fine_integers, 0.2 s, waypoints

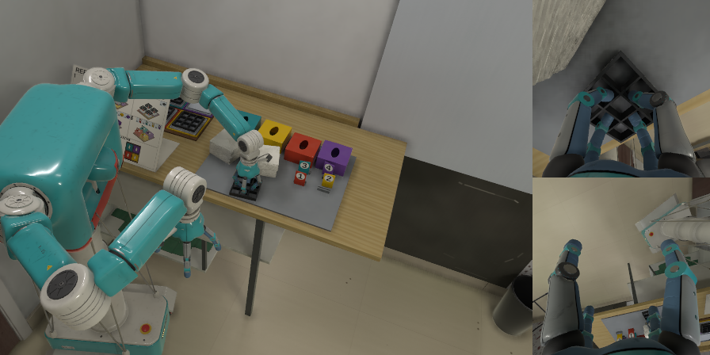R 417 -260 1136, 0 0 -100, -15 99 0, 126, tips 0 -73 124, 73 0 123, 0 73 123, -72 0 123. L 538 250 844, 0 0 -100, 98 -19 0, 33, tips 0 22 124, 23 0 124, 0 -24 123, -23 0 124. Base. Camera 554 -893 2023, 3 71 -70, 99 5 9
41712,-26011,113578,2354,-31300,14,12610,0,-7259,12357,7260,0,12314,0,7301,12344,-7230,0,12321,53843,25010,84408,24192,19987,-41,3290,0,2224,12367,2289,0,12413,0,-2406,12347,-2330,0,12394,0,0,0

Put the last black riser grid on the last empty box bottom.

41725,-26009,113573,2355,-31303,16,12570,0,-7250,12361,7210,0,12323,0,7248,12357,-7198,0,12335,53794,25057,84474,24195,19987,-46,1674,0,1623,12087,1287,0,11923,0,-1509,11964,-1326,0,11902,1,1,-3
